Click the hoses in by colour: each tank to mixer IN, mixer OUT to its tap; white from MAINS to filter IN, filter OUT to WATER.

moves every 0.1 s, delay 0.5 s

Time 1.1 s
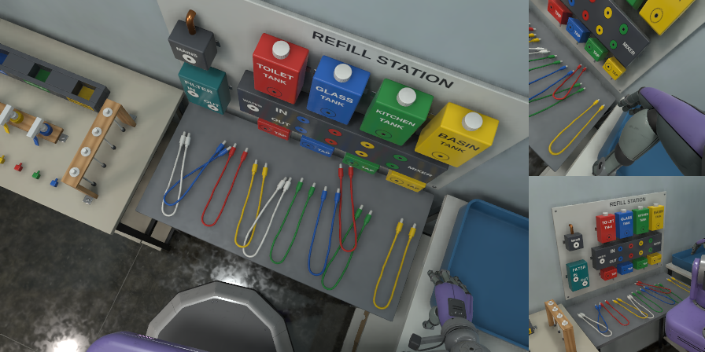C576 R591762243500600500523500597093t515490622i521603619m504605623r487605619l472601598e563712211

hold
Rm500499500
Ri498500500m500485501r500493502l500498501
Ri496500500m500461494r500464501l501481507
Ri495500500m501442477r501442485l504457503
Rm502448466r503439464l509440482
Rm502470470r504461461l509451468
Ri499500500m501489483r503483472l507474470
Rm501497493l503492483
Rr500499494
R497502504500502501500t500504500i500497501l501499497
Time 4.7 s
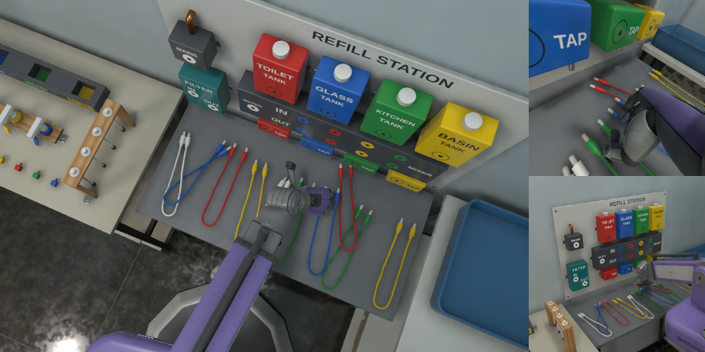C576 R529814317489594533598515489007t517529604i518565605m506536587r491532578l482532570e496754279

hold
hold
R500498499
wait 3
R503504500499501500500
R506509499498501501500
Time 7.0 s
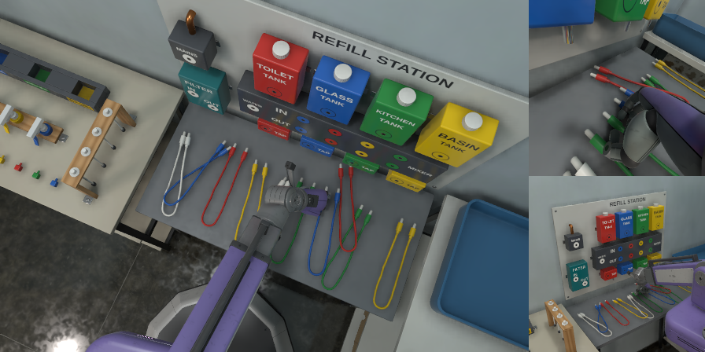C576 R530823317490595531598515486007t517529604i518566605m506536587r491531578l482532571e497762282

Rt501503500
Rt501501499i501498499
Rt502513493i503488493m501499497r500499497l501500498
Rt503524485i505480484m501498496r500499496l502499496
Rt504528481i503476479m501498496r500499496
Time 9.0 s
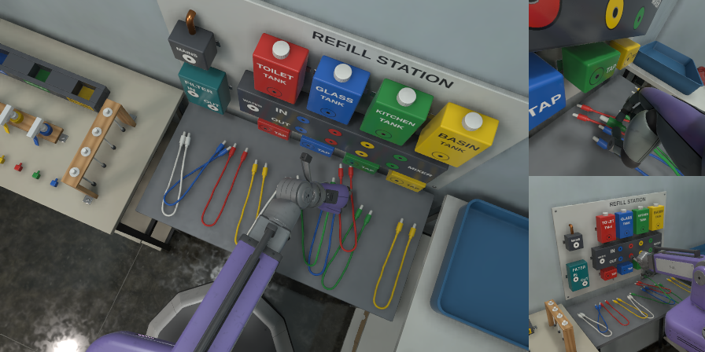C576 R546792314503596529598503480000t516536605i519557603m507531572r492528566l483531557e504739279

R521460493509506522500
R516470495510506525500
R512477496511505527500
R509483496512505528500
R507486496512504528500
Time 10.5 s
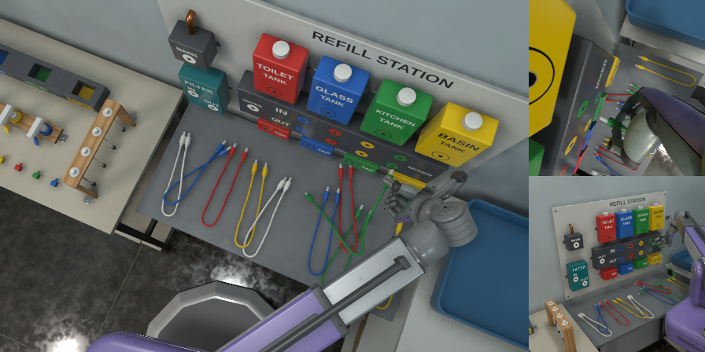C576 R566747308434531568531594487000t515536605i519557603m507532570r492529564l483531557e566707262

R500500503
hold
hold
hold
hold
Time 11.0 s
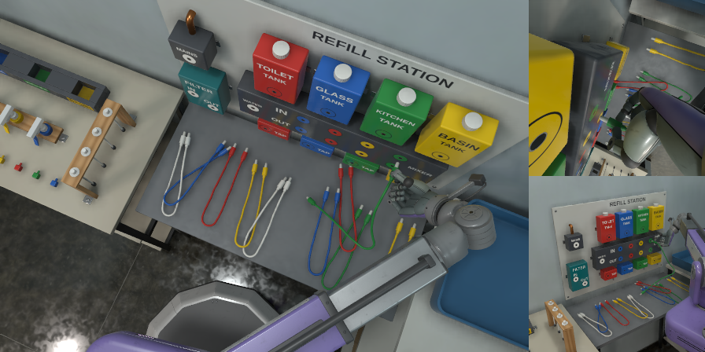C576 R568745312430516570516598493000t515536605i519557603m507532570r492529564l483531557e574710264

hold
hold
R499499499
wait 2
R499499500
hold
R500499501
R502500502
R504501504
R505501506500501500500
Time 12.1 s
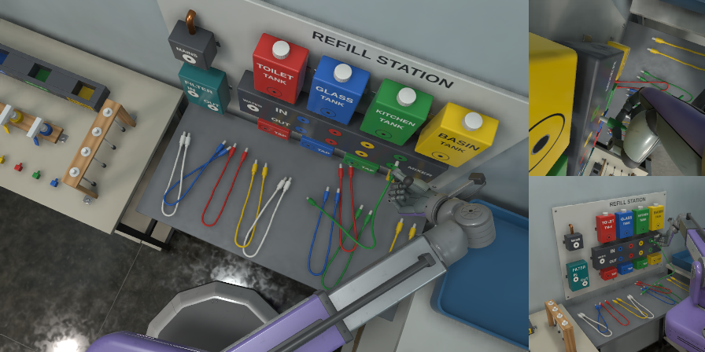C576 R568745313431516570516598493000t515536605i519557603m507532570r492529564l483531557e574710264

R504500507500504500500
R502499506500510500500
R501498505500514500500
R501498507499512500500t506526478i506476477r500500498l501500500
R503498509497507501500
R504498511496504501500
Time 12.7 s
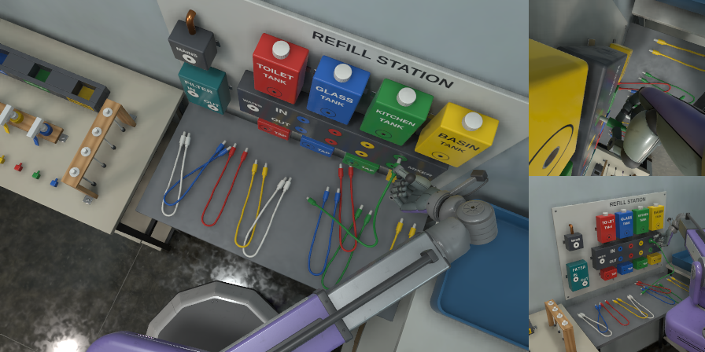C576 R570746315432516571516598493000t515536605i519557603m507532570r492529564l483531557e575711266

R504498512496503501500
R504498511497502501500
R503498510498501501500i506476478
Rt510526478i506475477
R502499508
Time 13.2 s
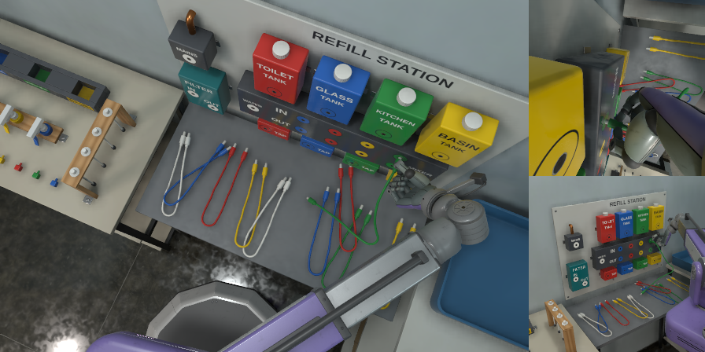C576 R571745318444518581513598487000t512537605i519558604m507532570r492529564l483531556e571710266

R502500508501499499500
R502501507502499499500
R502502505503498499500
R501502503503497499500
R499501501504496498500
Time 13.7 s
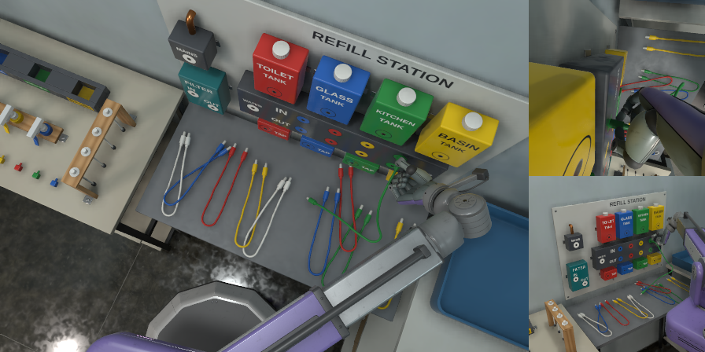C576 R572745319445520581511598483000t511538604i519559603m507532570r493529564l483531556e572709268

R499500499504496498500
R499500499
hold
hold
Rt506519487i504482487
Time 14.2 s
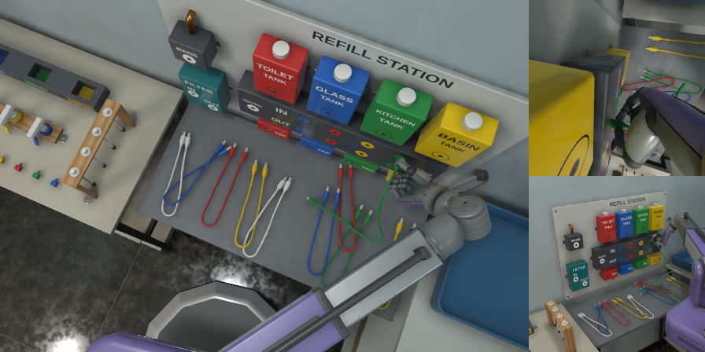C576 R572745319443518580513598488000t512537604i519558603m507532570r493529564l483531556e572710267

Rt502505497i501495497r500500499
Rt500499500i500501500r500500499
Rr499500500
Rt500499499i500501500r499500500
Ri500501500r500500499
Rt500496500i499503501r500500499
Rt501492499i498508502m500501507r500500503l500500506
Rt503488500i498512502m500501511r500499506l500500505
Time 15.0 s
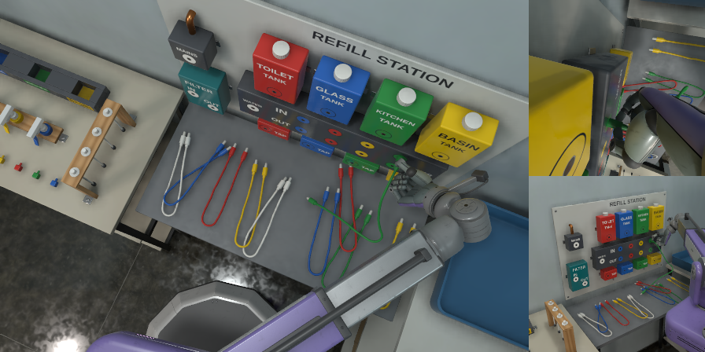C576 R572745319441517579515598490000t513535605i519560603m507532570r492529564l483531556e572710266

Rt504492499m500502511r499502509l500500509
Ri499504500m499503510r499501506l500500504
Rt502500499l500500506
R500499499m500502505r500501503l500500504
R503498496r500501503l500500504
R507497491
R511496483r500501502l500501502
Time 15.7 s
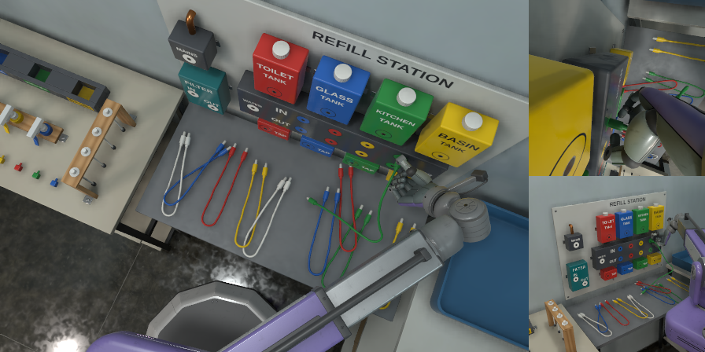C576 R572745319441517579515598490014t516524604i517572605m507534581r492529572l483531563e572711266

R510494478500498497500
R504490477499496491500
R495487480498493484500l500501502
R487484485496490476500
R482482490495487471500
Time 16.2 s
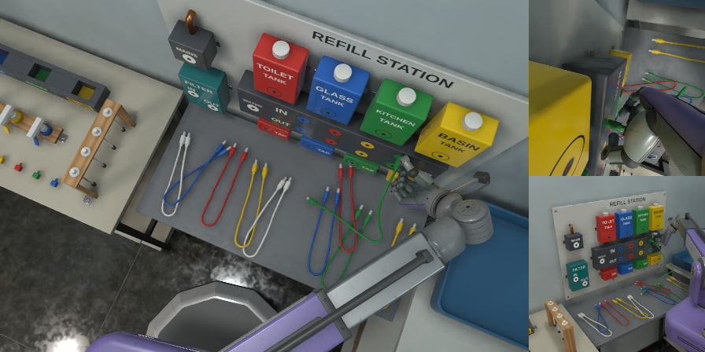C576 R574745316441517579515598490015t517524604i517572605m507536587r492530577l482531568e575710263

R477482494494484468500
R474486495494483469500
R469490497494482469500
R466497499494481471500
R463506501492480472500
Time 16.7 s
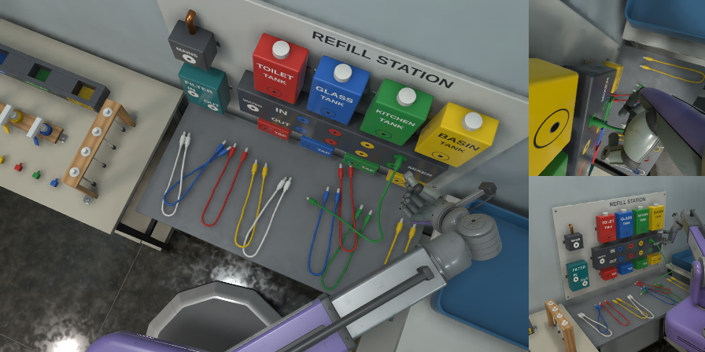C576 R573740307440535572540591490015t517524604i517572605m507536587r492531578l482532570e565699259

R462516504491478473500
R463529506489477475500
R466541508488476477500
R471551509487477480500
R474559509486477482500
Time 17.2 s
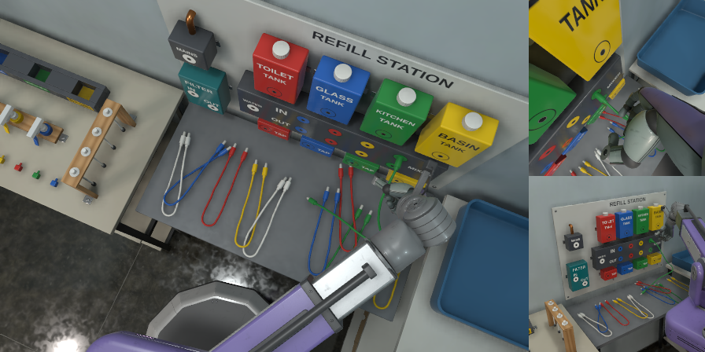C576 R559737304450572548582557502015t517524604i517572605m507536587r492531578l482532570e538692262

R477563509486478484500
R478565508486479485500
R479566508485479486500
R479565507485479487500
R479567507484478488500
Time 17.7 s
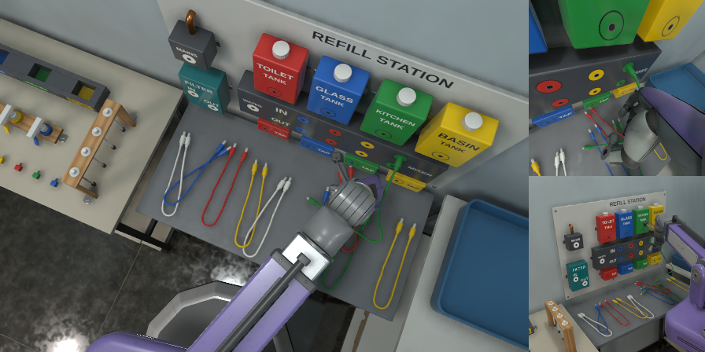C576 R543757306472595514592523530015t517524604i517572605m507536587r492531578l482532570e515708269

R482563505485480489500
R486556502487483490500
R492542499491488493500
R498527497495493497500
R501514496498498499500
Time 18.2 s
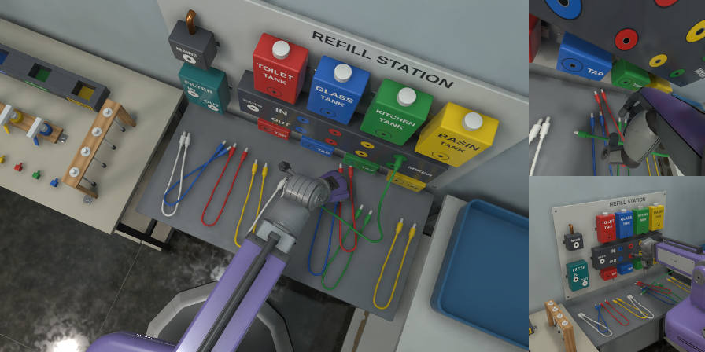C576 R533790310497598482580513559015t517524604i517572605m507536587r492531578l482532570e501735279

R502505497
hold
hold
hold
R500499499
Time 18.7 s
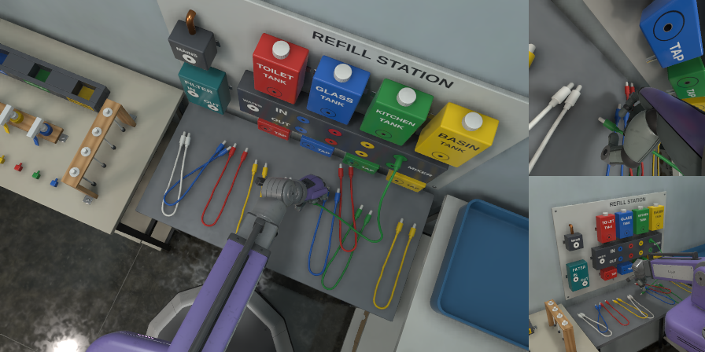C576 R529813309515593466566516573015t517524604i517572605m507536587r492531578l482532570e495752282

R501500499
R503503500
R506507500
R509511498
R509512497
R507510496
R504506496
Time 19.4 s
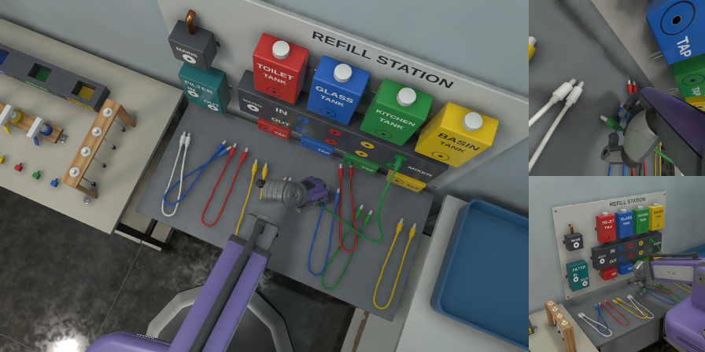C576 R529814309515593466567516573015t517524604i517572605m507536587r492531578l482532570e496753282

hold
hold
hold
Rt500502500i500498500
Rt500505500i500495500
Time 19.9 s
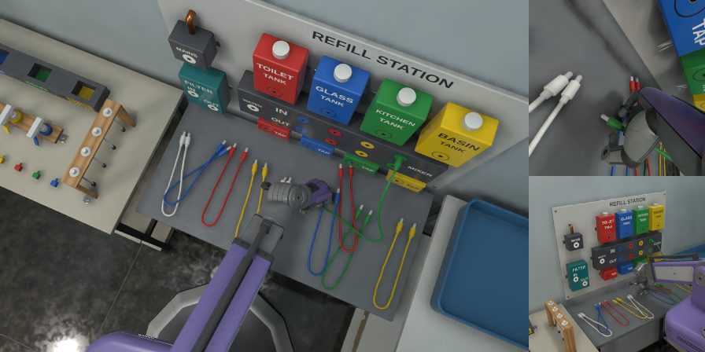C576 R533819308515593466567516573015t517524604i517572605m507536587r492531578l482532570e499757281

hold
Ri500495499
Rt500502500i501495499
Ri501495499
Rt500502500i500496499
Rt500503500i500496499
Rt500503500i500496499
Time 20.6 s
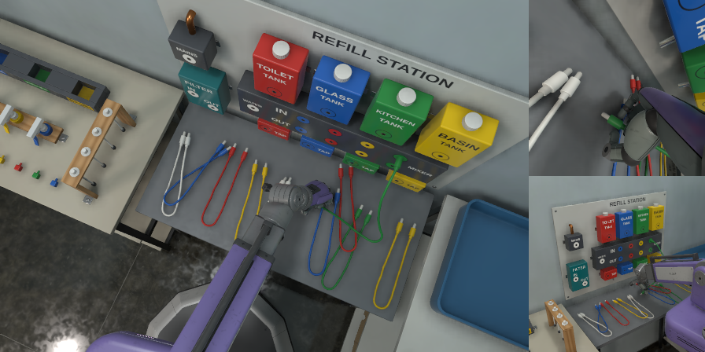C576 R533819308515593466567516573008t517528604i518567605m507536587r492531578l482532570e499757281

Rt500504500i500496500
Rt500501500i500499500
Rt501511494i502489493m500499497r500499497l501500498
Rt503521486i505480484m500498496r500499496l501499496
Rt504526482i506477480m500498496r500499496l502499496
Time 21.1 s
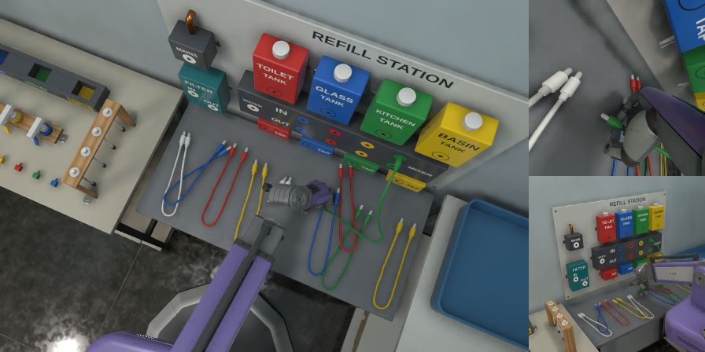C576 R533819308515593466567516573001t517532604i519560604m507536587r492531578l482532570e499757281

R500499500t504524484m500498496r500499496l502499496
R499495501501500501500t505526482i506477481m500498496r500499496l502500496
R498488503502501501500m500499496r500499496l501499496
R498479505505503502500t504526481m500499496r500499496l501499496
R500473507510506503500m500499496r500499496l500499496
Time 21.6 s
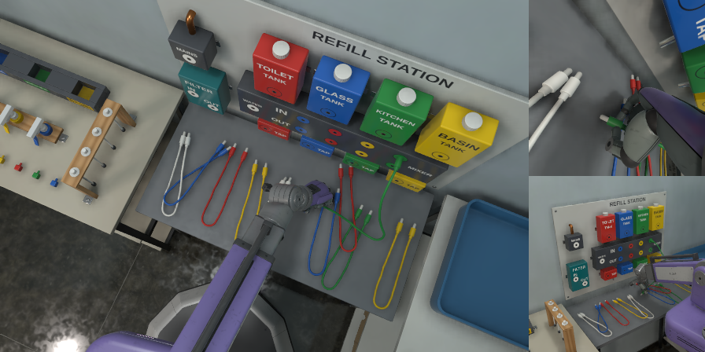C576 R533819308515593466567516573000t517535603i519558603m507535583r492530575l483531567e499757281

R505466507516511506500i506476479m500499496r500499496
R509462506520516507500t504525480m500499496r500499496
R513457506522519508500m500499496r500499496l500501499
R515452506522521508500
R518446505519522507500m500500497r500500497l500501499
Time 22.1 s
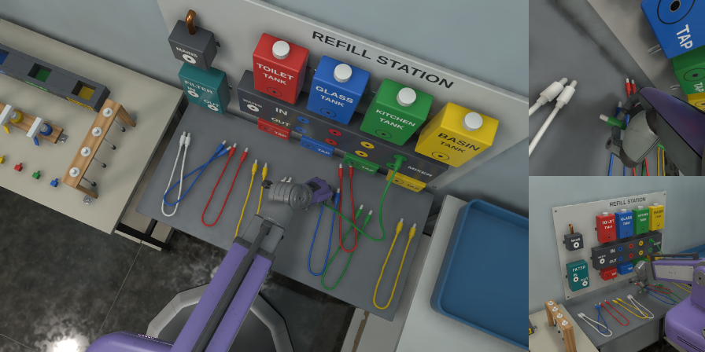C576 R532812310511595472569512571000t517536604i519558603m507533577r492529570l484530561e499751281

R519442504516523506500
R519439502513524504500
R518438500511524504500
R517437498509524503500m500501499r499501498
R516438496508524504500
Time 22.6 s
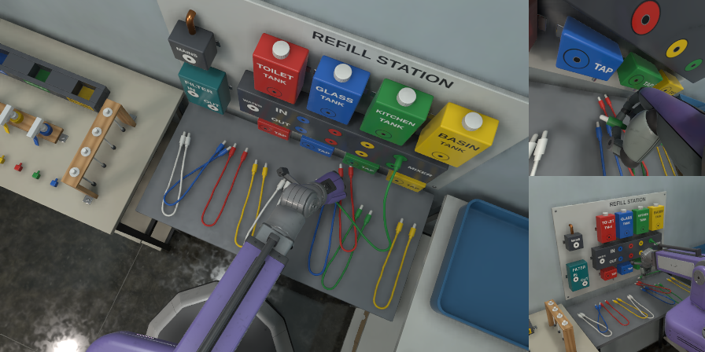C576 R538790315495600507588501547000t517536604i519558603m507531572r492528566l483530558e504735274

R515437495507524506500
R514440495506524510500
R512444495507523515500
R510451495508521519500
R507459497508518522500
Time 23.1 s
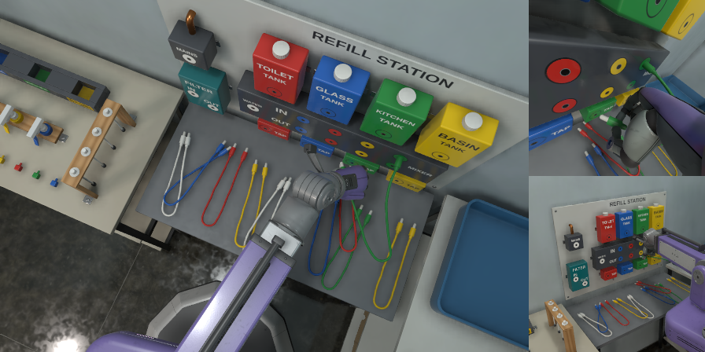C576 R547758315495596528600503507000t517536604i519558603m507532570r492529565l483531557e508711275

R507467500508514522500
R507477505507510519500
R507486509505506513500
R505493511502503507500
R504497509t505525479i506476479r500500498l501500500
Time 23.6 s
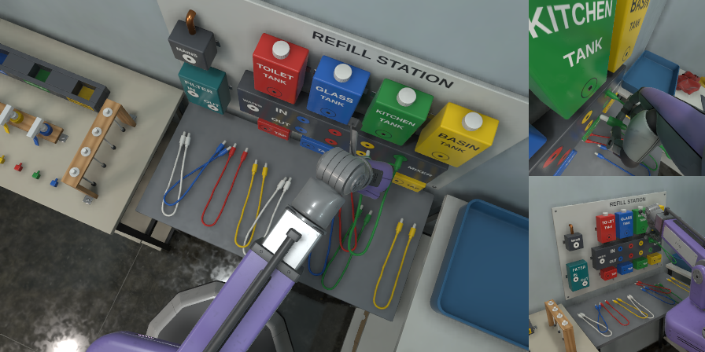C576 R552732314484588544591531472000t517536604i519558603m507533570r492529565l483531557e518687277

R502499505
hold
hold
R500500501499500500500
R502501504
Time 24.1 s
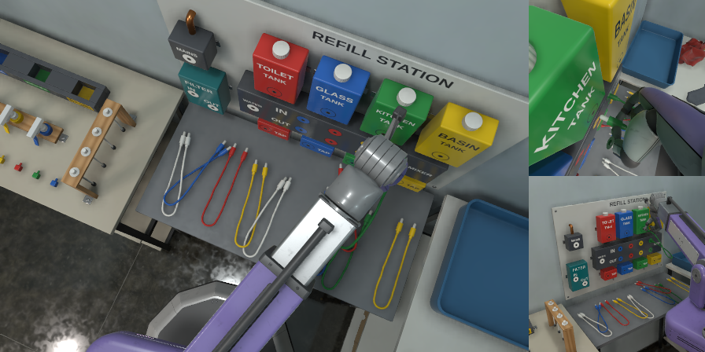C576 R554725318472580553579550466000t517536604i519558604m507533570r492529565l483531557e528679280

R502501506501502500500
R502500506504504498500
R502499505507507496500
R502499505509509495500
R502499507507509497500
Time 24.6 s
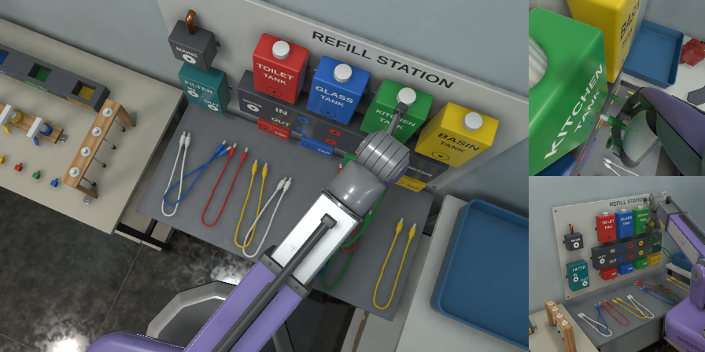C576 R555725319472581552579550466000t517536604i519559604m507533570r492528564l483531556e529679282

R503499509503508499500
R505499512500506500500
R505499512500505500500
R504499511500504499500
R503500511t508526479i507475478
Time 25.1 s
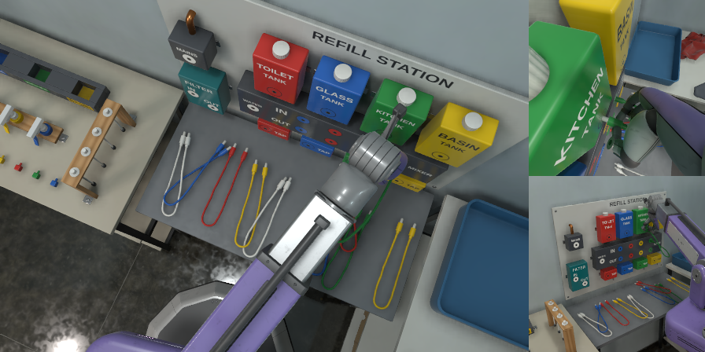C576 R556725322482576563578550462000t516536604i519559603m507533570r492528564l483531556e526682281

R503501510
hold
R504502509
R505503508500498500500
R504503506500496501500
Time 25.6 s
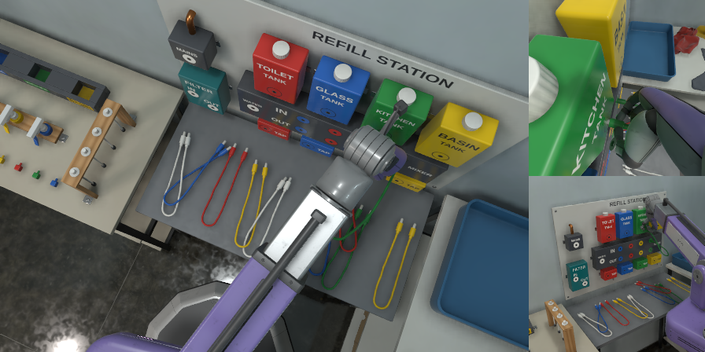C576 R557724325489576564574549455000t512537604i519559603m507533570r492528564l483531556e525681284

R502502503499494501500
R499501499499494500500
R498500497499494500500
hold
R498500498
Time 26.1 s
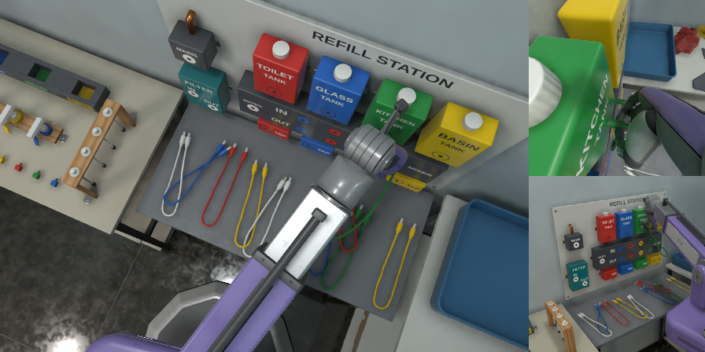C576 R558725325486575564575550457000t511538604i519558603m507533570r492528564l483531556e526682284

hold
hold
hold
Rt506523482i505478483l500500501
Rt503511493i502490494r500500499l500500501
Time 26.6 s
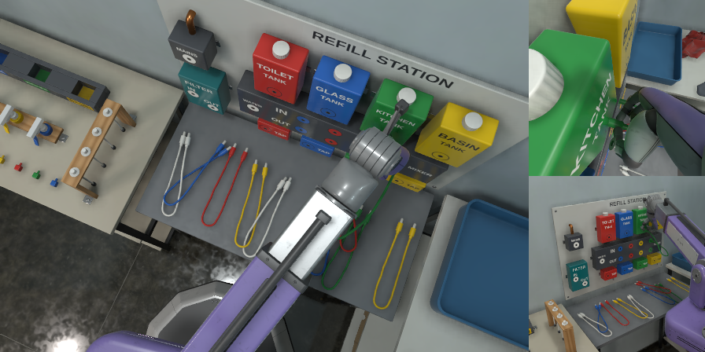C576 R557725325482576563578550462000t514537605i519558603m507533570r492528564l483531556e527681283

Rt500499500i500501500r500500501l501500500
Rr500501500l501500500
Rr500500499
Rt500499499i499500500r500500499
Rt500498499i499501500
Rt500493500i499505501m500500504r500500503l500500502
Rt502492499i499507501m500500507l500500508
Rt503495500i499506502m499502511r499502509l500500507
Rt503499499i500502501m499502507l499501510
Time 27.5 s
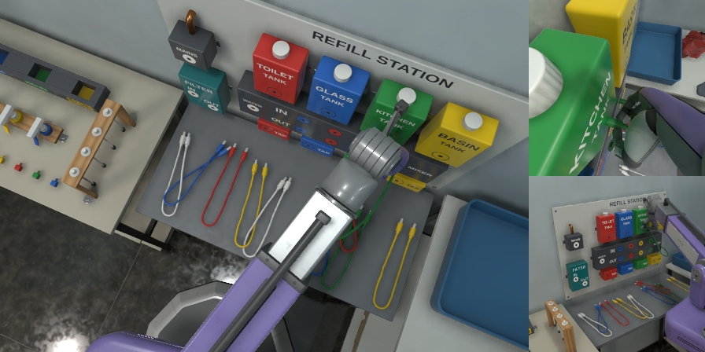C576 R557725324482576562578550462000t514535605i519561603m507533570r492529564l483531556e527681282

R501496498t502502500i500499501m500501504r499501504
R502492495m500501503r500501503l500501505
R502484490i500499500m500501503r500501503
R501478485m500501503r500501503l501501502
R497473482m500501503l500501502
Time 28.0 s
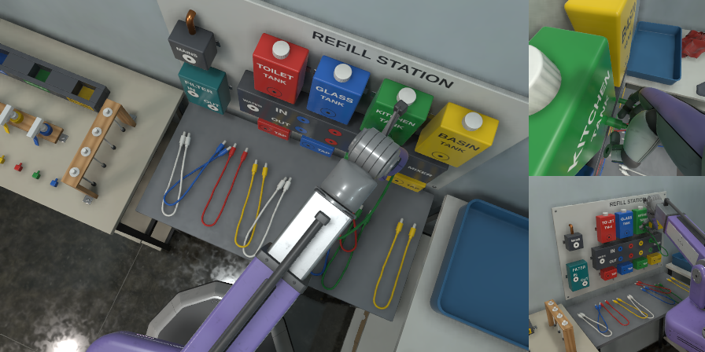C576 R557725324482576562578550462008t516528604i518568605m506534580r492530572l482531564e526681282

R493473480m500501503l500501502
R495480477499498498500m500501503
R502493474497496495500
R514513470495493491500
R524529466493490488500
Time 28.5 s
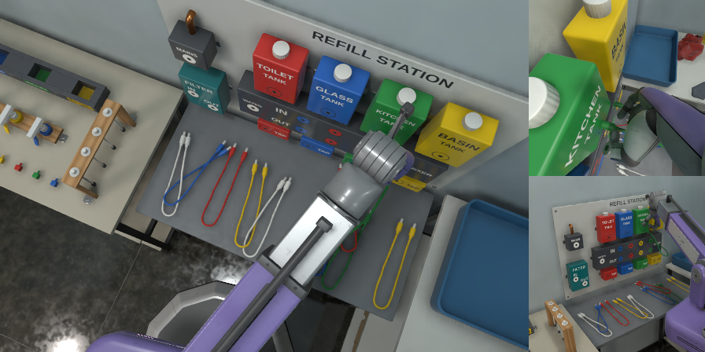C576 R557717319482576562578550462006t517529604i518567605m507535584r492531577l482532569e527675278

R530541464492488487500
R533547464492488487500
R532551467493489489500
R531554469494490490500
R530558474495492492500
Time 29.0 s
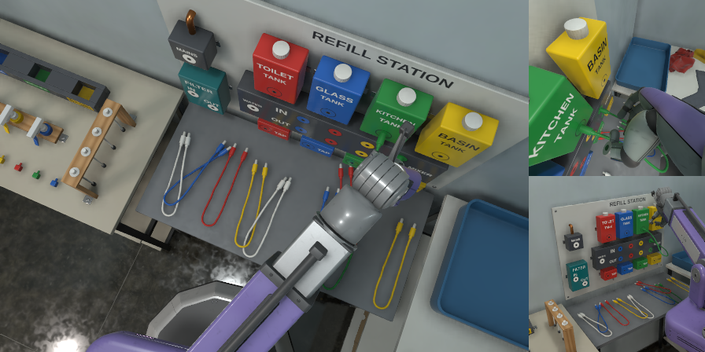C576 R561718305485581556586539467007t517529604i518567605m507536586r492532578l482532570e526676267

R528561478496494493500
R526562485497495494500
R523565489499496496500
R521567495500497498500
R520568498501497499500
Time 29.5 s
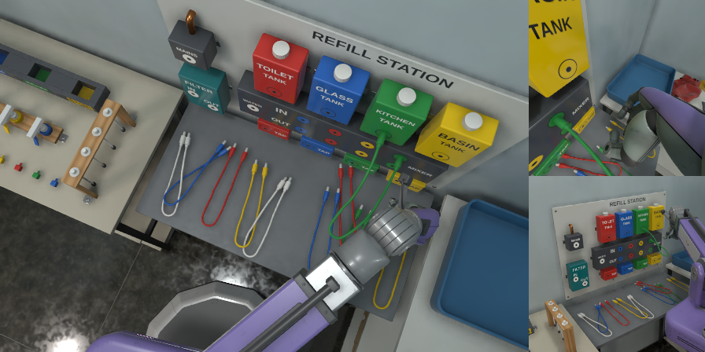C576 R577744289491589544596519481007t517529604i518567605m507536586r492532578l482532570e534699254

R518569503500499500500
R517568506499502500500
R511567511494506499500
R503563515489509496500
R495552517488509493500
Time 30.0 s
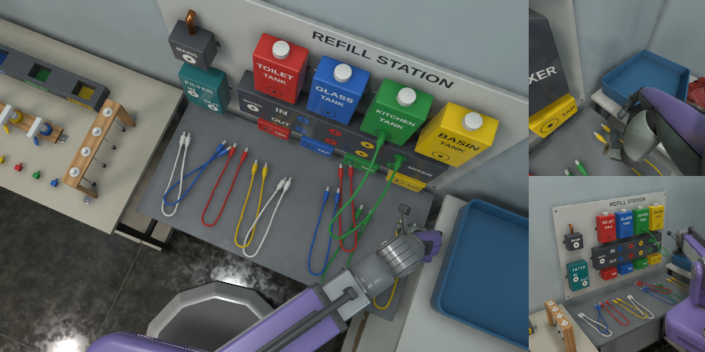C576 R589777284493590542598514488007t517529604i518567605m507536586r492532578l482532570e543726249

R491539515489507491500
R492526509492504493500
R495516503
R498508500
hold
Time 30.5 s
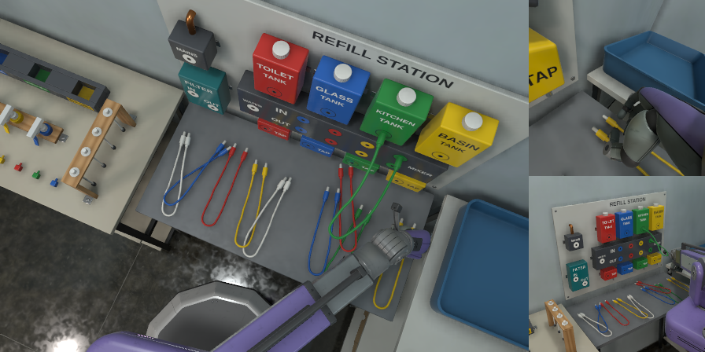C576 R593809289500595532597507478007t517529604i518567605m507536586r492532578l482532570e546753261

hold
hold
hold
hold
hold
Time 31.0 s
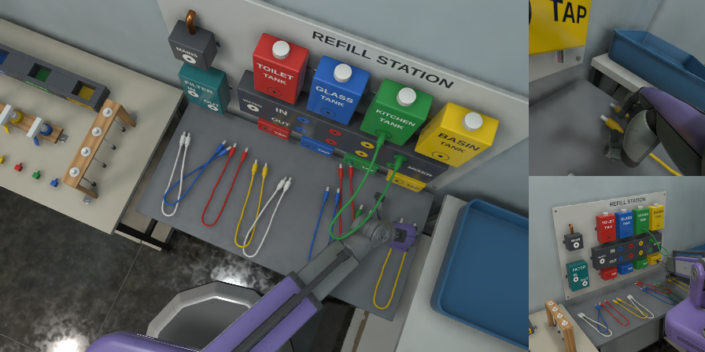C576 R591817291507596525597500474007t517529604i518567605m507536586r492532578l482532570e542761267

R503503499
R505507498499501500500
R506512498
R505515498
R503513498
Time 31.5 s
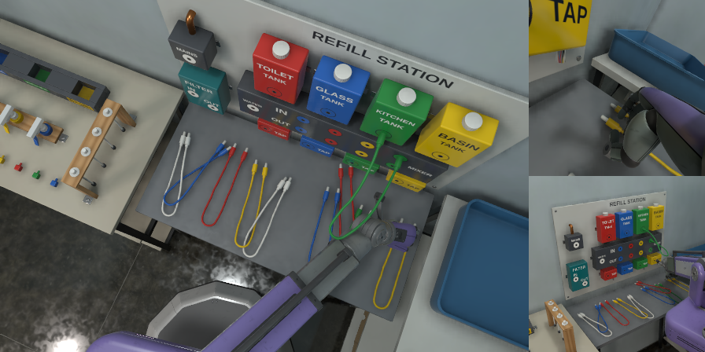C576 R591817291507597525597500474007t517529604i518567605m507536586r492532578l482532570e542760267

R502509499
hold
hold
hold
Rt500503500i500497500
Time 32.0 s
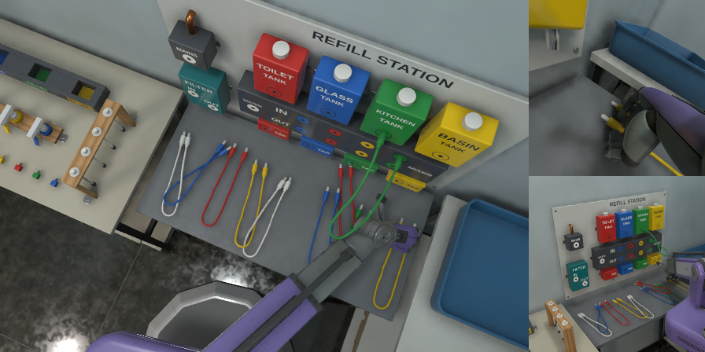C576 R593823290507597524596500473007t517529604i518567605m507536586r492532578l482532570e544766267

Rt500505500i500495500
hold
Ri501495499
Ri501495499
Rt500502498i501495497
Rt502513492i503486490m500499497r500499496l501500498
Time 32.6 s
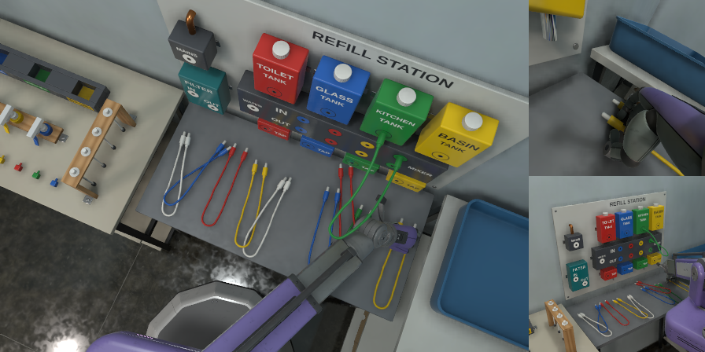C576 R594824291507597524596500473003t518531604i518564605m507536586r492532578l482532570e544766267

Rt503523485i505479482m500498496l502499496
R499497500t503523485i505479483m500498496r500499496
R499493500t502521488i504481487m500498496r500499496l502500496
R500488501501498501500t502517491i503485491m500498496r500499496l501499496
R501484504503494502500t501512493i502489494m500499496r500499496l501499496
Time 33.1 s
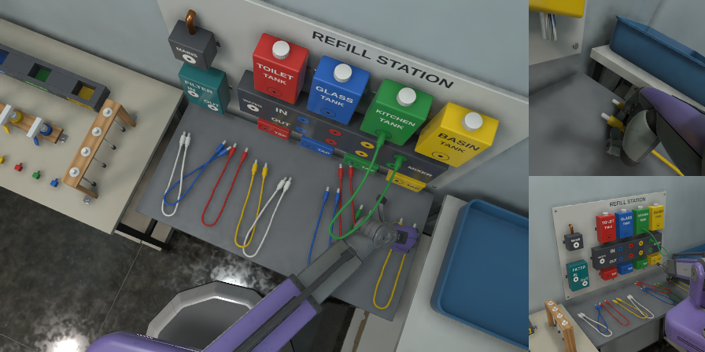C576 R594824290507597524596500473000t518534603i519559603m507536586r492531577l482532570e544766267

R503482508506489504500i502488493m500499496r500499496l501499496
R504481512509484505500i502487492m500499496r500499496l501500496
R506474512510483504500t502513491i502486490m500499496r500499496
R507463508509485503500t503516489i502483488m500499496r500499496l500500498
R505450504506489502500t503519487i504481486m500500496r500500496l500500498
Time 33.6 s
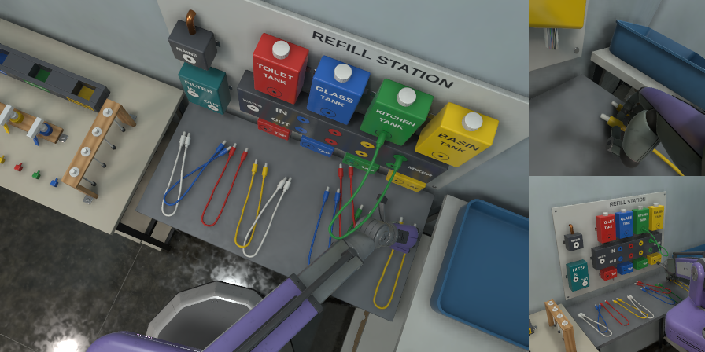C576 R594820291505596526597501477000t517536604i519559604m507533579r492530572l483531563e545763266

R502441500503494501500t503521485i505479484r500500496
R500437498500499499500i505480484m500500497l500501499
R499437499499503498500m500501497r500500497
R497437501498506498500t503523482i505478481
R496437501498508499500t503525480i506476479
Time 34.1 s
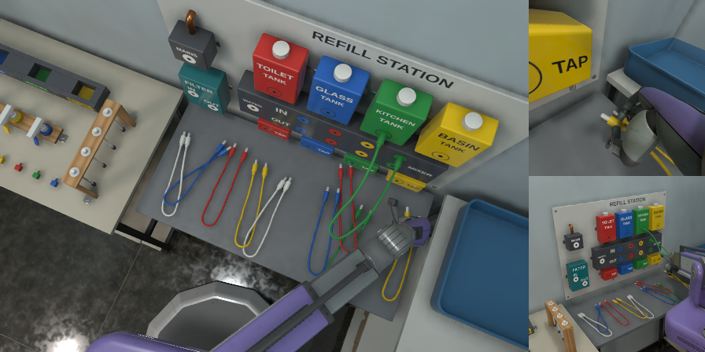C576 R596804296491592538600509502000t518536604i519559604m507532573r492528567l483530558e553750260

R494438502500509502500t504525480
R492438504501510506500
R490441504503511512500
R488446504505511517500
R487453504507510522500
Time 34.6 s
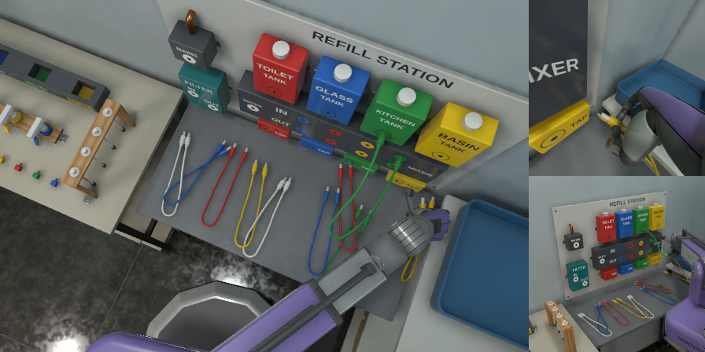C576 R595773296495593537600507497000t518536604i519559604m507533570r492528564l483531556e549724261

R488460504508509526500
R489468503509508529500
R490474503510507530500
R490479503510506530500
R491481503510504530500
